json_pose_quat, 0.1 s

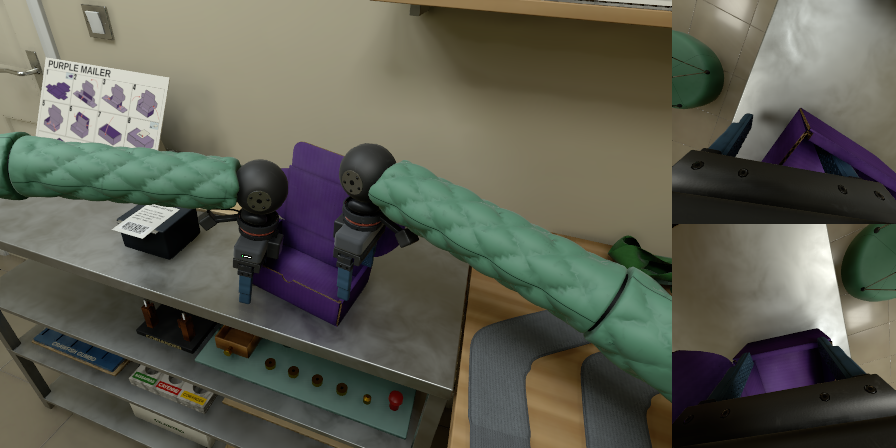R 764 -5 77, 0 1 -100, -99 13 0, 90. L 723 185 33, -3 13 -99, 98 21 0, 83. Base. Camera 242 -136 563, 78 26 -57, 35 -94 5
{"right": {"position": [0.764, -0.005, 0.077], "rotation": [0.005, -0.660, 0.751, 0.004], "gripper": 0.090}, "left": {"position": [0.723, 0.185, 0.033], "rotation": [0.052, -0.626, -0.777, -0.043], "gripper": 0.083}, "base": [0.000, 0.000, 0.000]}

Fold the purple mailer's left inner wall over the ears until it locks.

{"right": {"position": [0.764, -0.007, 0.058], "rotation": [-0.001, -0.656, 0.754, -0.001]}, "left": {"position": [0.723, 0.184, 0.025], "rotation": [0.052, -0.612, -0.788, -0.043], "gripper": 0.084}, "base": [0.000, 0.000, 0.001]}
